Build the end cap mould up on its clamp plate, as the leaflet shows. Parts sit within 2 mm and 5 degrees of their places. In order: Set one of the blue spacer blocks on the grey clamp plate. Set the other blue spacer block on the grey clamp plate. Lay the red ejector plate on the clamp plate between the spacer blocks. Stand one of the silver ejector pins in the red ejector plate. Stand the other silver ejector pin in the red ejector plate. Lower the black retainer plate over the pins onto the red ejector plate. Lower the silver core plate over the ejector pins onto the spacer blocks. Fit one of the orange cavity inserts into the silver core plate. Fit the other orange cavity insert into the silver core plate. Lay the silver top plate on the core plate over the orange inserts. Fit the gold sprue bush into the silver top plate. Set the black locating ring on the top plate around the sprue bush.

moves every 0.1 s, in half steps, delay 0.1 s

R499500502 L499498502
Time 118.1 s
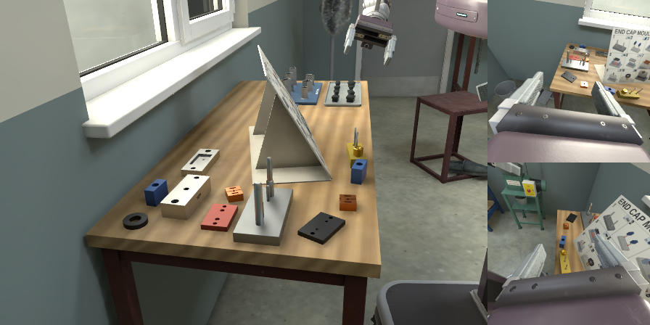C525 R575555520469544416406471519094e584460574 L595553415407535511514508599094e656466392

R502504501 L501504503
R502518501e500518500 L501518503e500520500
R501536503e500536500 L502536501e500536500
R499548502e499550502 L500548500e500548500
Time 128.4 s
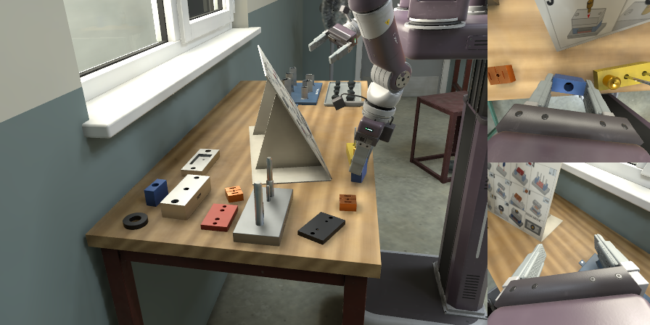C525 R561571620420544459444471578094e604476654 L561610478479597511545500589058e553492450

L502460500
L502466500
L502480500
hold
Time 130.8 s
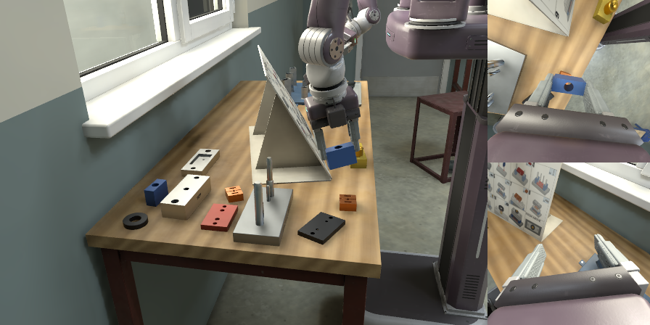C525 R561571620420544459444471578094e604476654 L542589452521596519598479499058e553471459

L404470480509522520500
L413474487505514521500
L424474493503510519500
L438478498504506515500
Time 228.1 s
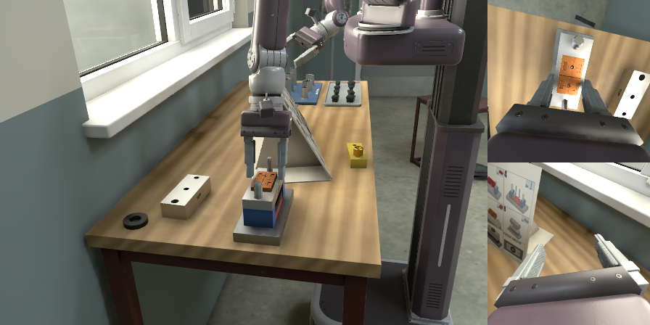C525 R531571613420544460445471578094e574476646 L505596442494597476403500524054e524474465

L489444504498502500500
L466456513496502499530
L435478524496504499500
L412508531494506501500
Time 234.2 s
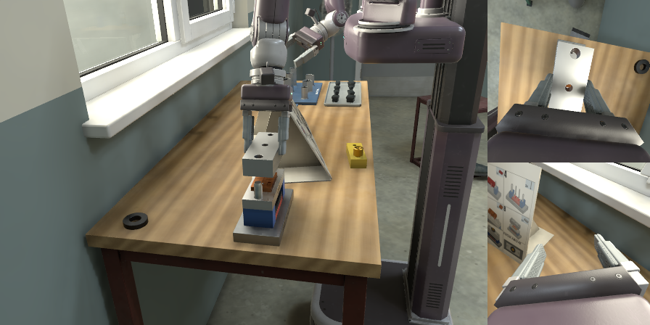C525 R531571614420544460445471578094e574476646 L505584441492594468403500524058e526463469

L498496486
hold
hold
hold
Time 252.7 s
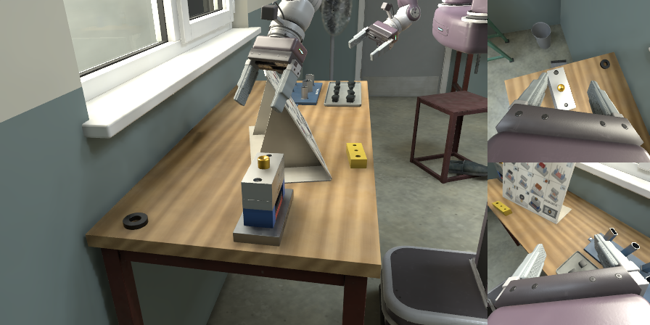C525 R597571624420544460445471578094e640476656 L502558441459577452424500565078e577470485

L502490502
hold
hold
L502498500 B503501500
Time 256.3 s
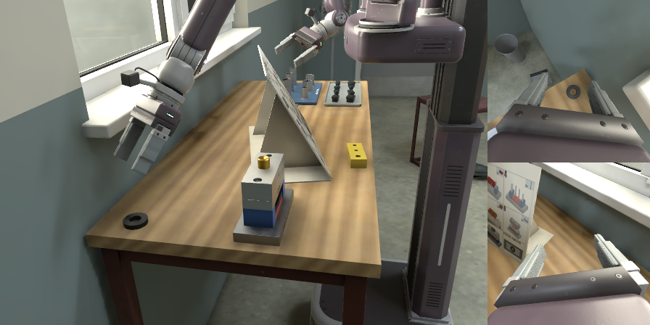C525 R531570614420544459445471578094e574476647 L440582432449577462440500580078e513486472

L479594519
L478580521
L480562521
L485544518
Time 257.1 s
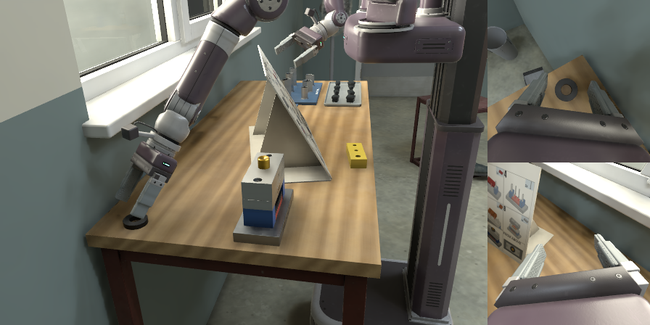C525 R530571614420544459445471578094e574476647 L434609438448577463442500582078e508512474

hold
hold
L502514500498502500500
L500530500
L502534500
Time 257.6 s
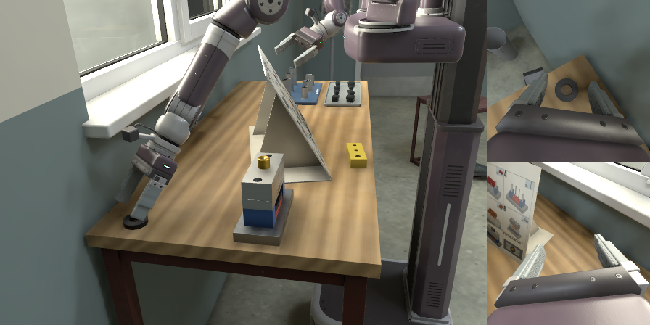C525 R531571614420544459445471578094e574476647 L434611438448577463443501582078e508514474

L500528498500500500500
L502516500
L502504500
hold
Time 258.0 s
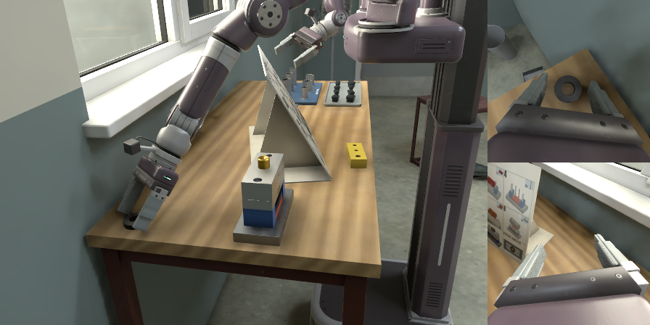C525 R530571614420544459445471578094e574476647 L434616438448577463443501582078e508520474

hold
L502498500500500500460
L502498500500500500460
L502498500500500500460
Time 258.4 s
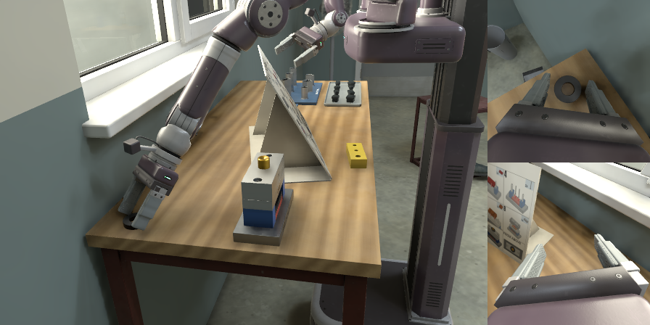C525 R530571614420544459445471578094e574476647 L434616438448577463443501582054e508520474

L502496500500500500490
L502494500500500500490
L502482500500500500490
L502470498
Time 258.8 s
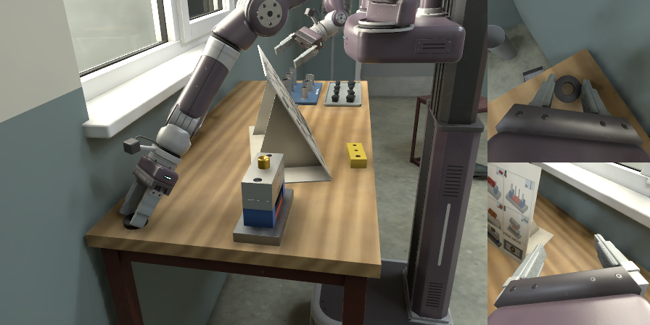C525 R530571614420544459445471578094e574476647 L434616438448577463443501582050e508519474

L502460498
L504460501
L502472500
hold
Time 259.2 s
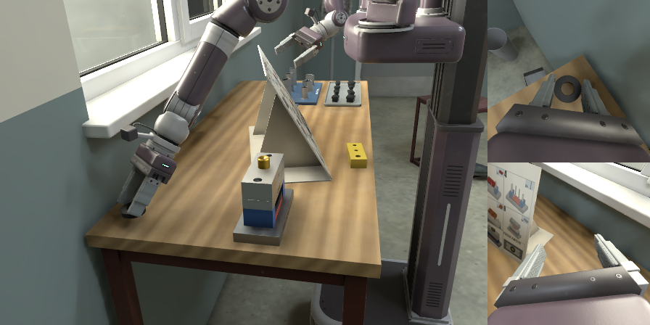C525 R530570614420544459445471578094e574476647 L434609438448577463443501582050e508513474

L502498500
hold
L506494501
L526480500500496500500
L551466498502492500500
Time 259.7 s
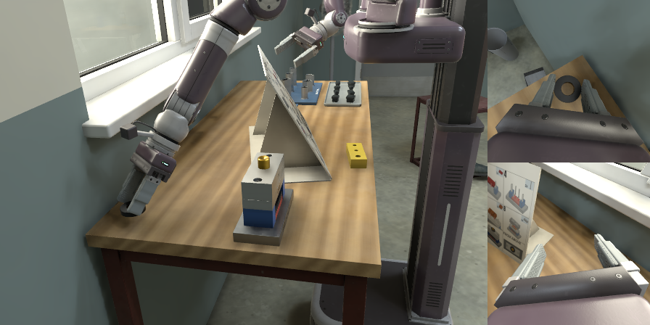C525 R530571614420544459445471578094e574476647 L434608438448577463443501582050e508512474

L574452496502490498500
L586444494503486496500
L595440491503482496500
L599440490503480496500
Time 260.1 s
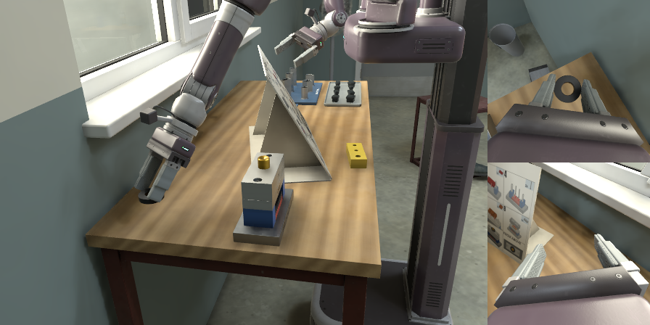C525 R530570614420544459445471578094e574476647 L447600437451578461437500578050e516500475

L601440490503480496500
L603442492500480498500
L604444495498478500500
L606446497498480502500
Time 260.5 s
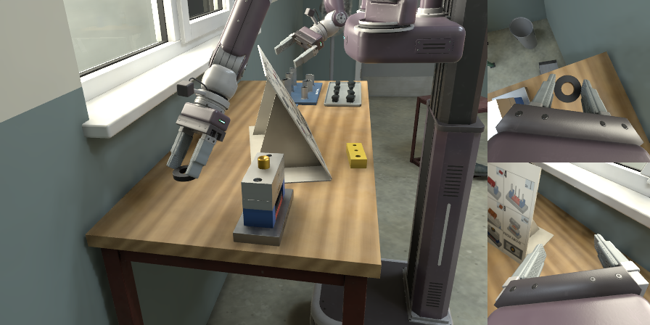C525 R530571614420544459445471578094e574476647 L464589436457579457429500570050e528485477

L606450497498482502500
L604460497496484501500
L596476497496488501500
L585490500498492500500
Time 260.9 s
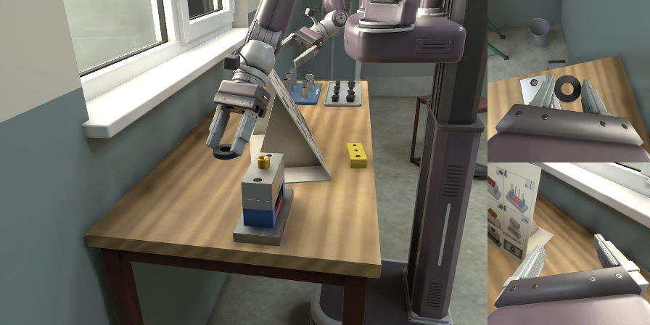C525 R531571614420544459445471578094e574476647 L488578436462578449419500559050e543474482

L566508505
L548520506
L526516504
L510506502
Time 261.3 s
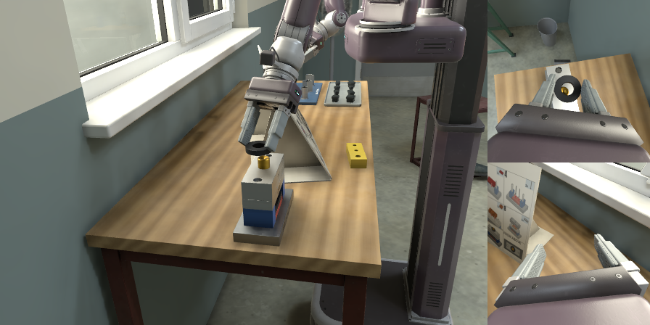C525 R531570614420544459445471578094e574476647 L502578437464577447417500556050e550472483

hold
hold
L502502500
L504506501e489504494
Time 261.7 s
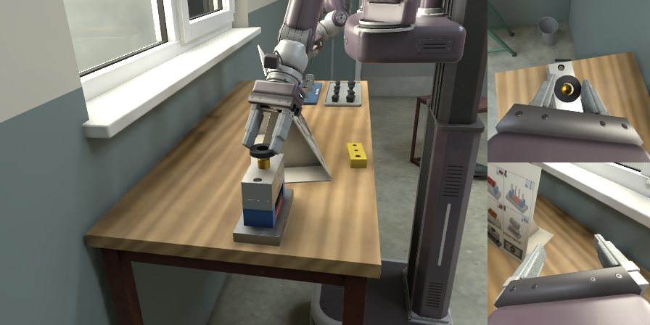C525 R531571614420544459445471578094e574476647 L503579437464577447417500556050e550472482

L502508500e487504494
L502510500e487506494
Re500500498 L500508500e487506494
L502508500e489506494
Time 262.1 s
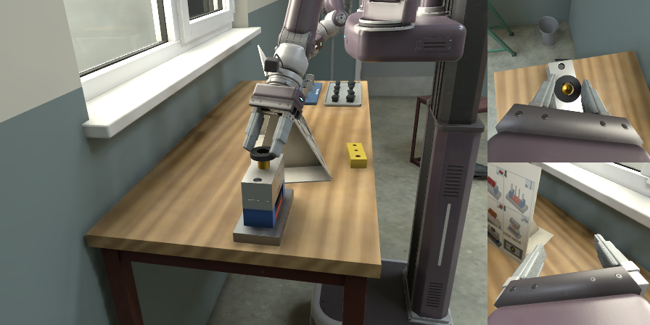C525 R531571614420544459445471578094e574476647 L503581437464577447417500556050e547473481

Re501500496 L502508500e487506494
L502508500e491508494
Le494506497
hold
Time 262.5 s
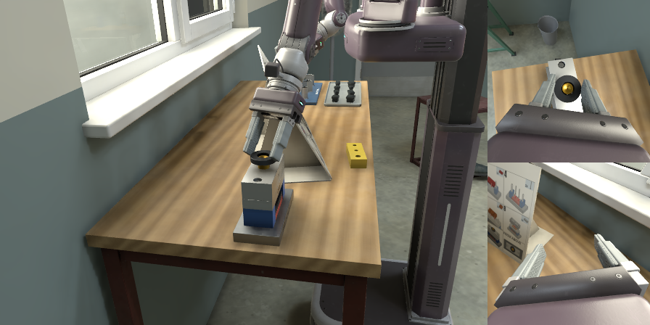C525 R531571614420544459445471578094e574476646 L503583437464577447417500556050e545474480

hold
L502508500
L502516500
L502518500
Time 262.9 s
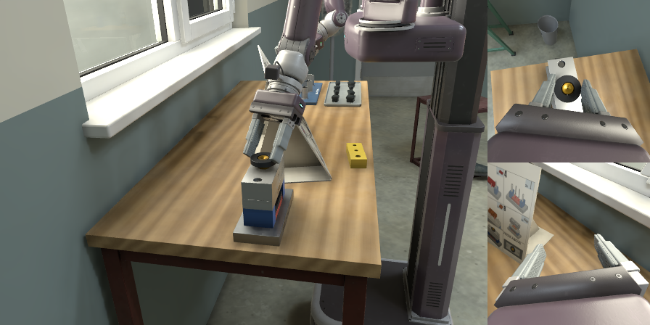C525 R531570614420544459445471578094e574476646 L503585437464577447417500556050e545475480

L502514500
hold
L502506500500500500500
hold
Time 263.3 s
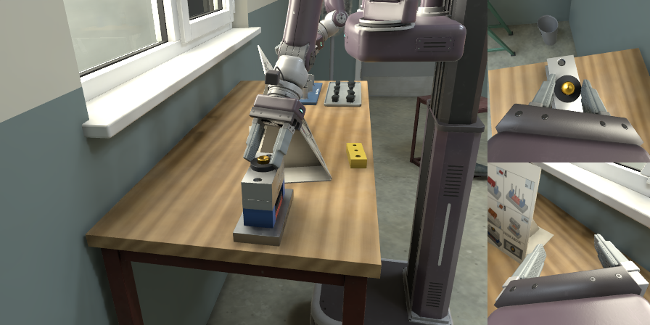C525 R531571614420544459445471578094e574476646 L503587437464577447417500556050e544477479

hold
L502506500502500500516
hold
hold
hold
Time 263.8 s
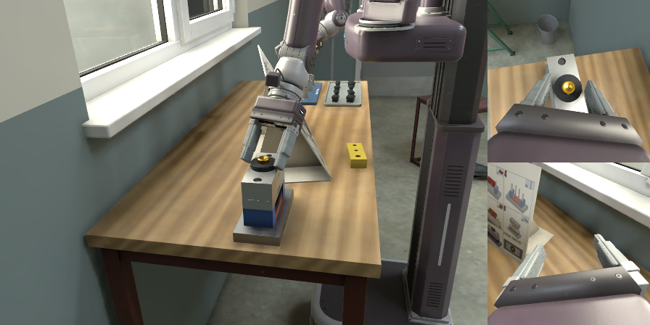C525 R531571614420544459445471578094e574476646 L503587437464577447417500556066e544478479

L502494500
L502478498
L501458496
L498440489
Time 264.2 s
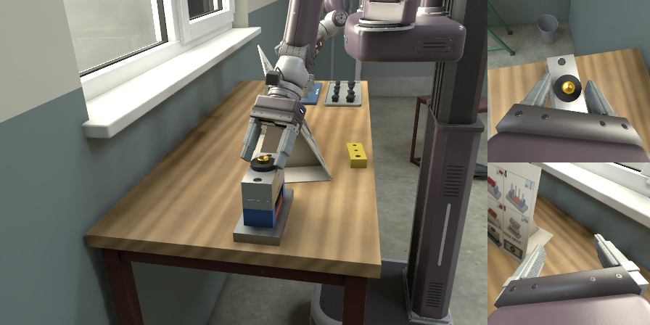C525 R531571614420544459445471578094e574476646 L503586437464577447417500556066e544476479

L497426479
L497414467
L497406459
L497410459
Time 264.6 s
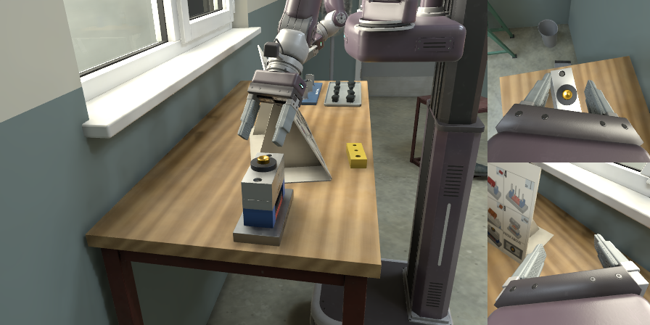C525 R531571614420544459445471578094e574476646 L503574434464577447417500557066e550465480

L500420462
L503436470
L501450480498498500500
L500470490
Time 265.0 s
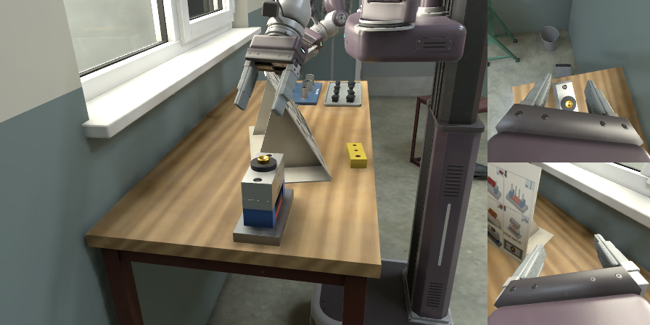C525 R531570614420544459445471578094e574476646 L502556426464577448418499557066e555453481

hold
L500498498
hold
hold
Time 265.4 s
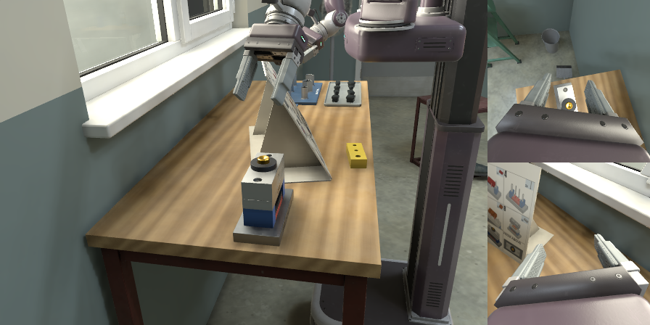C525 R531571614420544459445471578094e574476646 L502551425464577447417500556066e555451481

hold
hold
hold
hold
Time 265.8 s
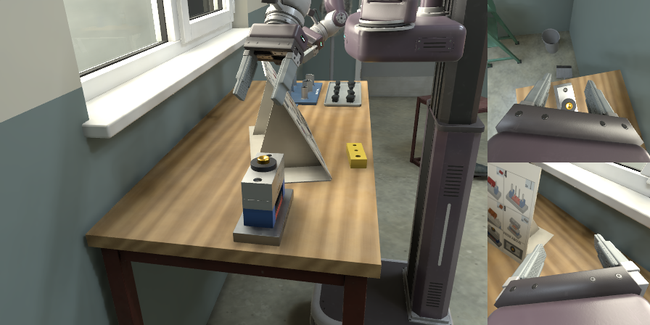C525 R531570614420544459445471578094e574476646 L502551425464577447417500556066e555451481

hold
hold
hold
hold
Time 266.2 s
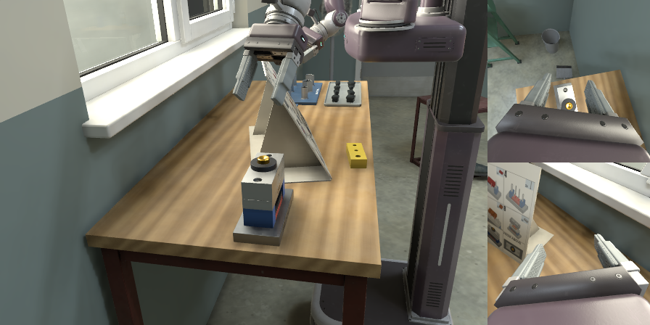C525 R531570614420544459445471578094e574476646 L502551425464577447417500556066e555451481

done
